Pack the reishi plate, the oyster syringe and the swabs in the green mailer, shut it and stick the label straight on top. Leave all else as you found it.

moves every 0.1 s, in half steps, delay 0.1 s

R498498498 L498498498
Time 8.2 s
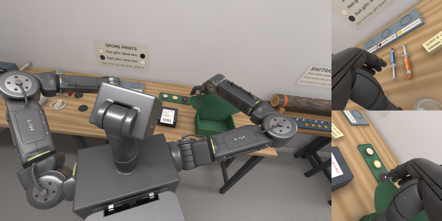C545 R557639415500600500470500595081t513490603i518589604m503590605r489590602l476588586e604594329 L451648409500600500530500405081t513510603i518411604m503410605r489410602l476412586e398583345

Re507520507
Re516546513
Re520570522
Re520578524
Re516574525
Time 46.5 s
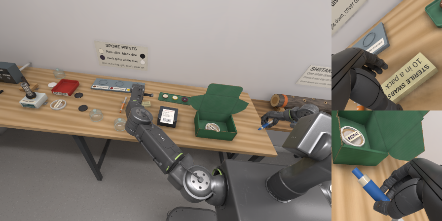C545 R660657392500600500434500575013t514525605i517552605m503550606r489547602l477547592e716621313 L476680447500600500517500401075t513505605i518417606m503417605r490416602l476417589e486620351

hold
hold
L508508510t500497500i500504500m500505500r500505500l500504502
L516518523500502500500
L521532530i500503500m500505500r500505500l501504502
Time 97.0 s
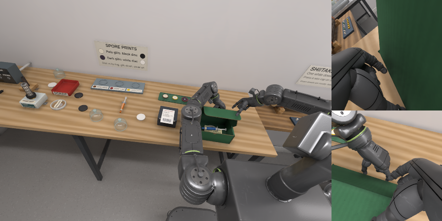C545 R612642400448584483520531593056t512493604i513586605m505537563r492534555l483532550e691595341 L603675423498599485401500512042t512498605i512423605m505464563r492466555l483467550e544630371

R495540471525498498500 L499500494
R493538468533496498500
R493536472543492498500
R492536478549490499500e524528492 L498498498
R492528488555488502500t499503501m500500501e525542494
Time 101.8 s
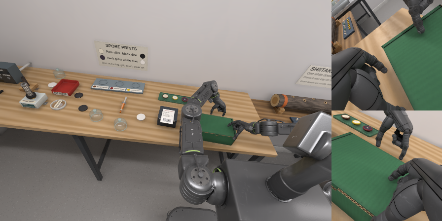C545 R614669386458591498495500600055t512493604i511585604m505536563r492534556l483532550e699603337 L602672423498599485401500512043t513499604i513423606m505464562r492466556l482467550e543628371

R530414491513478496500e537476440 L435418486503484494500
R545406490519468493500i501502500e552504426 L408444471504468489500
R555404490524460492500 L388474457505454483500
R571400488528450491500 L368490446504442476500
R586396485532440490500 L353500437505432472500
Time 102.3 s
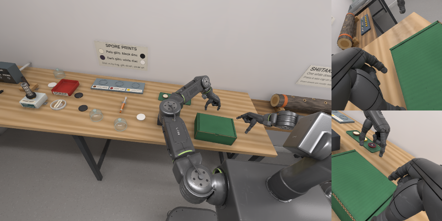C545 R621652385461592500478491597056t513493604i512586605m505536563r492534556l483532550e707600324 L589660420505599488400505496043t513499604i513423606m505464562r492466556l482467550e518622369

R599422481537430488500 L344506431505424470500
R605462478541424489500 L340508427505422470500e320508338
R607510479541424489500 L340508427506420469500e351502321
R605542482541428489500 L342510427506422469500
R588550485534440490500 L342510429508422469500
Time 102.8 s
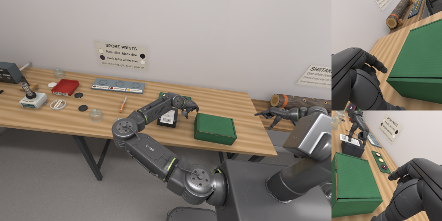C545 R644639381467594509430469564056t513493604i512586605m505536563r492534556l483532550e717612305 L553661406531595506424528441043t513499604i513423606m505464562r492466556l482467550e475624339

R567544488526454490500 L342510429507422471500
R540530491516470493500 L352508433507426473500
L365508437505432474500
L393506448504446480500
Re499496504 L424504462503460484500e502502409
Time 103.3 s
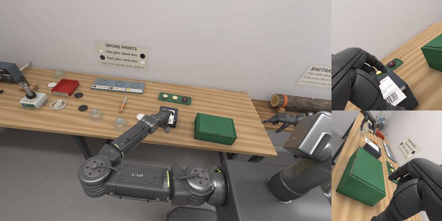C545 R655647380468594514414465537056t513493604i512586605m505536563r492534556l483532550e719619299 L522662392540586531474544414043t513499604i513423606m505464562r492466556l482467550e461624298

L455504478501478492500
L479502490501490496500
hold
L498500498
hold
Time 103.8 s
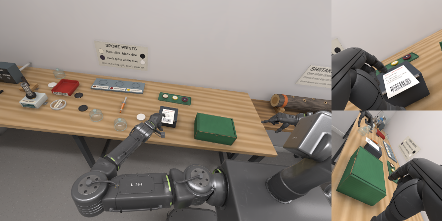C545 R655647380469594514414466537056t513493604i512586605m505536563r492534556l483532550e719618300 L514663389540584538488545412043t513499604i513423606m505464562r492466556l482467550e462624286

L500500498t500497501
L504512501507504493500t500491501i499506500
L507528507515510484500t500487500i499510499
L512546512525516474500t500490500i500510500
L513560517530520469500t500492500i500510500
L515558519528520468500t500492500i500511500
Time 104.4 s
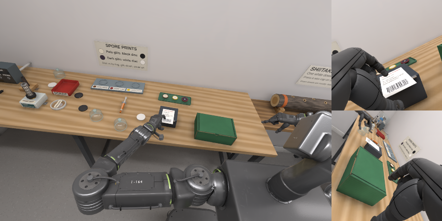C545 R656647380469594514414466537056t513493604i512586605m505536563r492534556l483532550e719618300 L515667390548577541487553416027t513487605i512432605m505464562r492466556l482467550e461623288

L514546523523518474500t500493500i500505500
L513528529t500497500i500505500
L510512534507504493500
L508502536t501495499i501509499m500500499r500500499l500500499
L506498534502500498500t500498500i500502500m500499500r500501500
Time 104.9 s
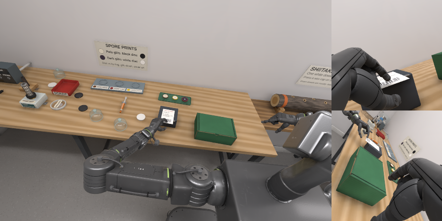C545 R655647380469594514414466538056t513493604i512586605m505536563r492534556l483532550e719618299 L519675396565561545489566426015t512480605i513441606m505464562r492466556l482467550e462627302

L504498525m500500501r500501500
Lm500500501r500500501
Ll500500501
hold
hold
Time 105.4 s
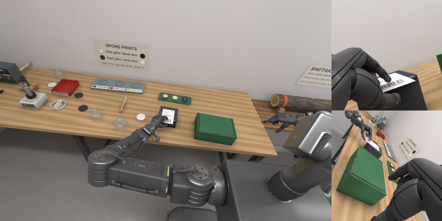C545 R655647380469594514414466537056t513493604i512586605m505536563r492534556l483532550e719618299 L519675401565561546489567427012t513478605i513444606m505463563r492466556l482467550e462628307

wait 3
L502500498
Lr500500499
hold
hold
Lt500497500i500503500
Lt500494500i500506500
Lt500494500i500506500
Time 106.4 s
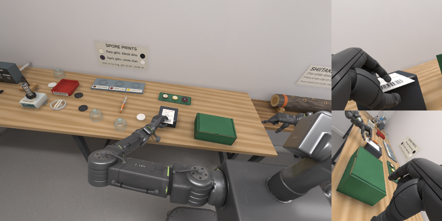C545 R655647380469594514414466537056t513493604i512586605m505536563r492534556l483532550e719618299 L520676401565561546489567427011t513478605i513444606m505463563r492466555l482467550e462628307

Lt500494500i501507500
Lt500494500i501506500
Lt500495500i501507500
Li500502499
Lt501495498i501507498m500500499l500500499
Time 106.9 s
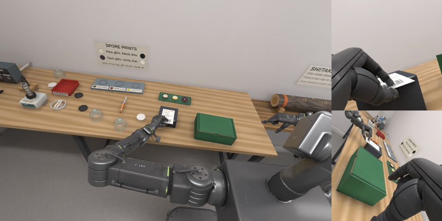C545 R655647380469594514414466537056t513493604i512586605m505536563r492534556l483532550e719618299 L520675401565561546489567427000t513470605i513452606m505463563r492466555l482467550e462628307

Lt501491496i502509496m500500497r500500498l501500498
Lt501492497
Lm500500497r500500497l501500498
Lt500494498m500500497l500500498
Lr500500498l500500498
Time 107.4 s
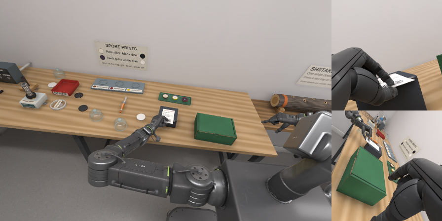C545 R656647380469594514414466537056t513493604i512586605m505536563r492534556l483532550e719618300 L520675401565560546489567427000t513468604i514453606m505463560r492466553l483467548e462628307

Lm500500497r500500498l500500498
hold
Lm500500498r500500498l500499498
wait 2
Lm500499499r500499499l500499499
hold
Le500502500
Le500502500
Lr499499499e500502500
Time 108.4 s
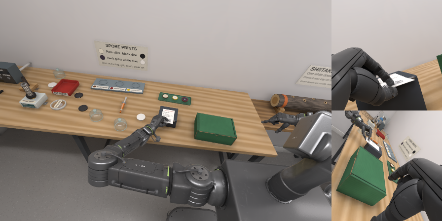C545 R656647380469594514414466537056t513493604i512586605m505536563r492534556l483532550e719618300 L520675401565560546489567427000t513468604i514453606m505462555r492466549l482466544e462628307

L500498498e502500500
L501486504e500498500
L502472511e500496500
L501458516e500494500
L502452521e500494500
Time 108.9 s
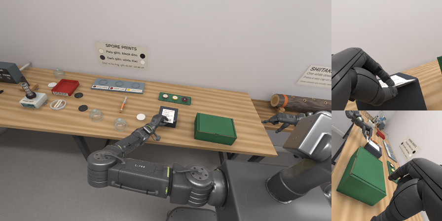C545 R655647380469594514414466537056t513493604i512586605m505536563r492534556l483532550e719618300 L520673402565560546489567427000t514467604i515456605m505462554r491465548l482465544e462628306

L502448521t500497499i500503499e500498500
L503446519t500499500i499502500r500500501l500500501e500498500
L503446517m500501501r500500502
L503446517m500501502
L501446516l501501501
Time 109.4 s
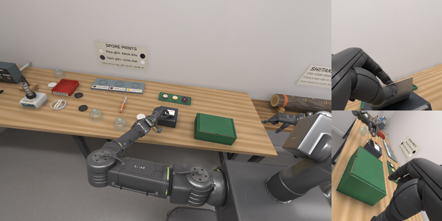C545 R655647380469594514414466538056t513493604i512586605m505536563r492534556l483532550e719619299 L521663407565561546489567427000t513467604i514457605m505463555r491465549l482465545e462627306

L504442513r500500501
L513434506m500500501
L531424499500498500500t500498499
L558430492
Re499500504 L584444487500496500500e505524519
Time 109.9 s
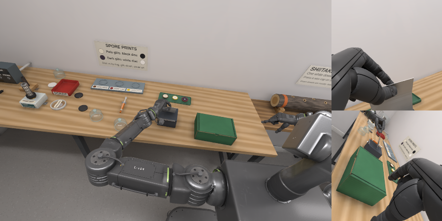C545 R655647380469594514414466537056t513493604i512586605m505536563r492534556l483532550e719619299 L523650409565561546489567427000t513467604i514456605m505463557r491465550l482466546e462626306

L605458482
L626464480502494498500t500497500i501503499e517552552
L642464479505492497500t500496499i501504498e540632574
L652472479i501505498m500500499r500500499e566660597
L652490479498494498500t500495498i501506498l500499499e592660610
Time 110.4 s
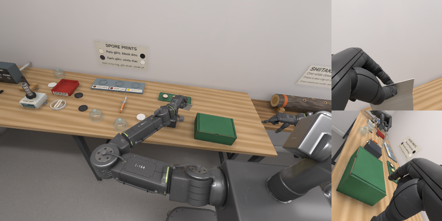C545 R656647380469594514414466537056t513493604i512586605m505536563r492534556l483532550e719618300 L547639406563561548491567427000t513467604i514457605m505463557r491465551l482466546e465634315

L656506479t500495498m500499498r500499498
R500498498 L660518482500496500500
L650524482l500500499
L631524485t500497499i500503499
L600520485t500496499i500504499
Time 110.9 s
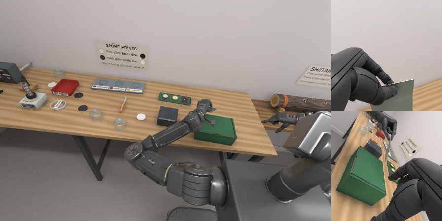C545 R656647380469594514414466537056t513493604i512586605m505536563r492534556l483532550e719618299 L581641403562561550494567426000t513466604i515457605m505462555r491464549l482465544e489664338

L569516490t500497499i500502499m500501501r500501501l501500501e568530527
L536508492e536514513
Lm500501502r500501502l500501502e513504506
hold
hold
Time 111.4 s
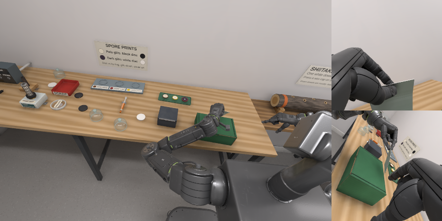C545 R656647380469594514414466537056t513493604i512586605m505536563r492534556l483532550e719618299 L596644401562561550494567426000t513466604i514456605m505463556r492465550l482466545e503671344

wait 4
L496498499
hold
hold
hold
R489496514498498500500t500504500i500497500 L498518500
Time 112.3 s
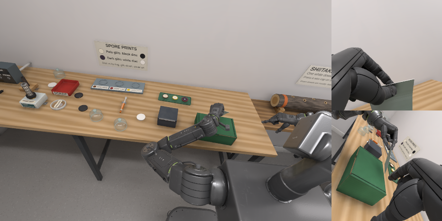C545 R656647380469594514414466537056t513493604i512586605m505536563r492534556l483532550e719618299 L595644401562561550494567426000t513466604i514456605m505464557r492465551l482467546e503671344

R479492535498496498500t500509500i500491500 L498536498
R466488565499494496500t500512500i500488500 L496552489
R450484588499494492500t500511500i500488500 L494556479
R425490600495492483500t500511500i500487500e440438631 L492556466
R401500600492492474500t500501500i500498500e417432644 L491554458l501500500
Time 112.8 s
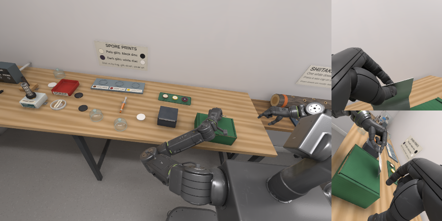C545 R650645392471595511412469535035t513506605i512572605m505536563r492534556l483532550e716613311 L595653399562561550494567426000t513467604i514456605m505464557r492465551l482467546e502675339

R379518584487494461500t500506500i501495500m500500499r499500499e393426643 L491556458
R366534565484496452500t500500499i500498500m500501500r499500500e372428635 L493556462e486524451
R368540545485498449500t500503500i500495500e361434617 L495554473e489520457
R382540534486498453500t500504500e361448597 L496544479e492516464
R409532522491498462500t500502500 L498530487e496510477
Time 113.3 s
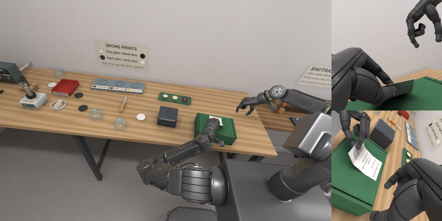C545 R625651408501600499405501532027t513511604i512565605m505537563r491533556l482532550e693598341 L594665392562561550494567426000t513466604i514456605m505464557r492465551l482466546e499681328

R436522515495500473500t501507499i501493499m500500499r500500499l500500499 L499514492e500504490
R464512508499500486500t500499500i500499500m500499500r500501500l500501500 Le500500498
R486504501499500494500t500504500i500496500m500500499r500500499
Rt499500500i500503500m500500501r500500501l500500501
Ri500502500
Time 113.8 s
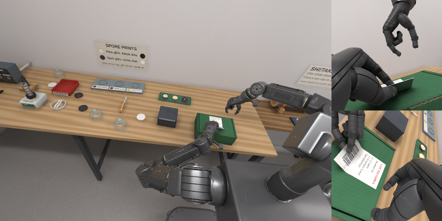C545 R615655411516598494407517531020t513516604i513560605m505537562r491534555l482533550e676593351 L593668391562561550494567426000t513466604i514456605m505464557r492465551l482466546e499682325

Rt500499500
hold
Rr500500499
L502498498
R502498498
hold
Rm500500499 L502500498
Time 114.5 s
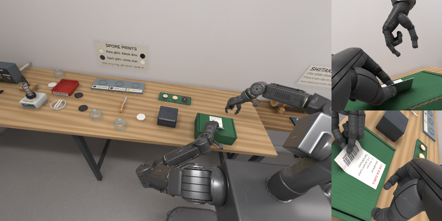C545 R615655410516599494407517531022t513515604i513563605m505537563r491534555l482533550e675593351 L593668391562561550494567426000t513466604i514456605m505464557r492465551l482466546e499682325

hold
hold
hold
R488510490
R475522481
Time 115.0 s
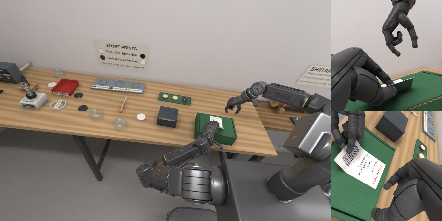C545 R615655411516599494407517531022t513515604i513563605m505537562r491534555l482533550e676593351 L594668391562561550494567426000t513466604i514456605m505464557r492465551l482466546e499683325

R462534473
R457540470
R453542467
R453542465
R461538471
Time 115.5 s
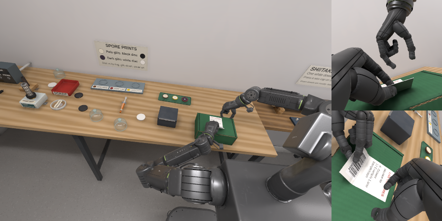C545 R607662406517598494407517531022t513515604i513563605m505537562r491534555l482533550e673594352 L594668391562561550494567426000t513466604i514456605m505464557r492465551l482466546e499683325

R470532476
R482528487
R491524492e489504506
hold
R500506498
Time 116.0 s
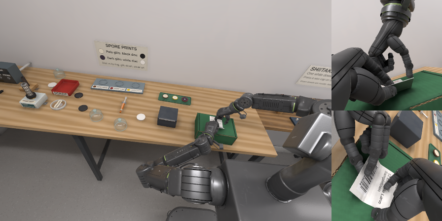C545 R601669402516598494407517531022t513515604i513563605m505537562r491534555l482533550e669595354 L594668391562561550494567426000t513466604i514456605m505464557r492465551l482466546e499683325

hold
Ri500502501
hold
Lt501498499
Ri500503500 Lt500499500i500501500
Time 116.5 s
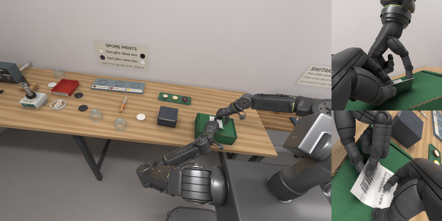C545 R601670402516599495406517531021t513515604i513562605m505537562r491534555l482533550e669595354 L594668391562561550494567426000t513467604i514456605m505464557r492465551l482466546e499683325

Lt500501500i500499500
Lt500501500i500498500
Ri499504501 Lt501502500i500498500
Lt500503500i499497500
L500498498t501506500i499493500m500500501r500500501l500500501
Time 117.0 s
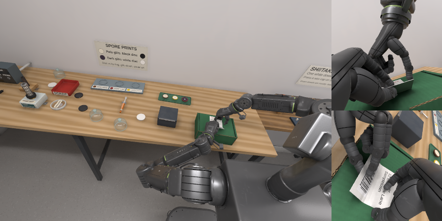C545 R601670402516599495406517531021t513515604i513562605m505537562r491534555l482533550e669595354 L594668391562561550494567426000t512469604i514454605m505464557r492465551l482466546e499683325

Lt501511500i499490500m500500502r500500502
Lt501511500r500501503l500500501
Ri500505500 Lt502510500m500500502l500500501
Li500498500m500500502r500500502l500500501
Lr500500502l500500501
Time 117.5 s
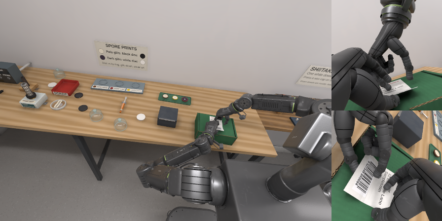C545 R601670402516599495406517531022t513515604i513562605m505537562r491534555l482533550e669595354 L594668391562561550494567426015t512482604i513445605m505464560r492466554l482467547e499683325

R500500498 L499498496t500497500i500499500m500500502l500500501
R502490502 L497498483t500495500l500500501
R503480509 L494496466l500500501
R504480525 L486492455498502500500
R505488538i500498500 L474484455496504501500
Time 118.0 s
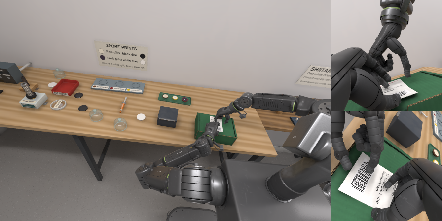C545 R601668403516599494407517531024t513515604i512567605m505537562r491534555l482533550e669595354 L593668388562561550494567426013t513479604i513443605m506464562r492466555l482467549e499683324

R507500540i500497500 L450470473489512502500l501501501
R506508534i500497500 L426456493483520505500e391386517
R503514519 L403442509476530508500e363326516
R501516508 L390432513470534509500
R500510500 L390430513470532507500
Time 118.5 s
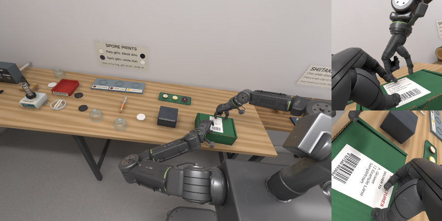C545 R602669410516598494407517531022t513515604i513564605m505537562r491534555l482533550e667599357 L579660384565568534481558420013t513479604i513443605m506464562r492466556l482468550e481667324

L398432512473526505500
L421444512481520503500
L443458510486514499500
R503494494 L471474505492508499500
R502484486 L488488500
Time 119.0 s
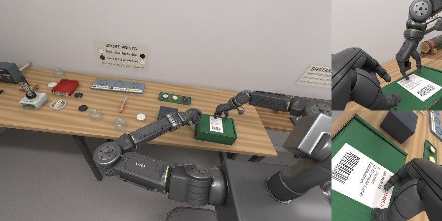C545 R602669410516599495407517531022t513515604i512563605m505537562r491534555l482533550e667600357 L561649386566574511465543417013t513479604i513443605m506464562r492466556l482468550e465633316

R499482469e506474489
R495486450
R493494438
R492498433
R493500436
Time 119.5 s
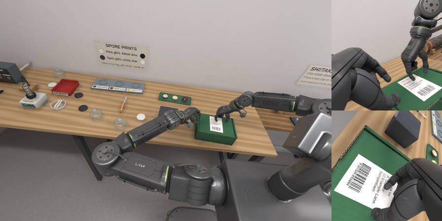C545 R601667402516599495407517531022t513515604i513563605m505537562r491534555l482533550e669594354 L560648386567574509465543417013t513479604i513443605m506464562r492466556l482468550e464631315

R494502442e503472484
R496504455
R497510469
R499516484 L502498498
R501518494
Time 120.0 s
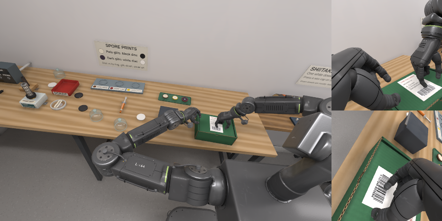C545 R600668392516599495407517531022t513515604i513563605m505537562r491534555l482533550e670589351 L560648386567574509465542417013t513479604i513443605m506464562r492466556l482468550e465631315

hold
hold
hold
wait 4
R503484496t500494500i500508500
R507466495t500489500i500515500
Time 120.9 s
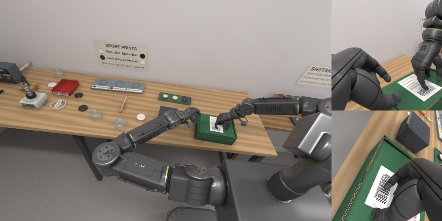C545 R599670392516599495407517531022t513515604i513563605m505537562r491534555l482533550e670590352 L560648386567574509465542417013t513479604i513443605m506464562r492466556l482468550e465631316

R524448490t500488500i500515499
R548442484i500507500 L503498496
R580442474i500501500
R606444466
R615448462
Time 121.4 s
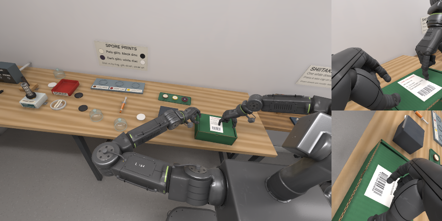C545 R606660390516599495407517531042t513503604i512578605m505537562r491534555l482533550e678587346 L560648386567574509465542417013t513479604i513443605m506464562r492466556l482468550e465631316

R608454465
R585464470
R561474478 L500500498
R533486488
R515492495
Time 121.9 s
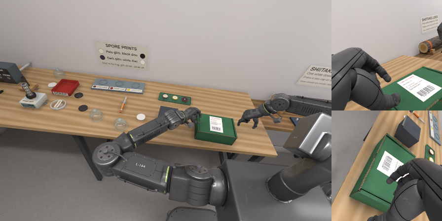C545 R627651383516599495406516531042t513502604i513577605m505537562r491533555l482533550e696589332 L560648386567574509465542417013t513479604i513443605m506464562r492466556l482468550e465631316

R505498497
hold
hold
hold
hold
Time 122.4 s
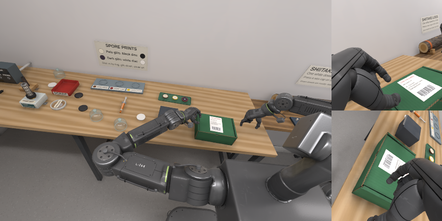C545 R629651382516599495407517531042t513502604i513577605m505537562r491534555l482533550e698589330 L560648386567574509465542417013t513479604i513443605m506464562r492466556l482468550e465631316

hold
hold
hold
hold
hold
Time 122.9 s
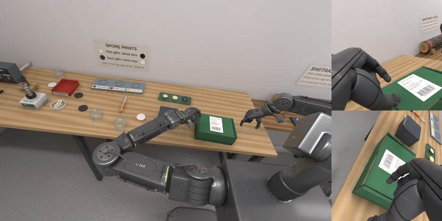C545 R629651382516599494407517531042t513502604i513577605m505537562r491534555l482533550e698589330 L560648386567574509465542417013t513479604i513443605m506464562r492466556l482468550e465631316

done
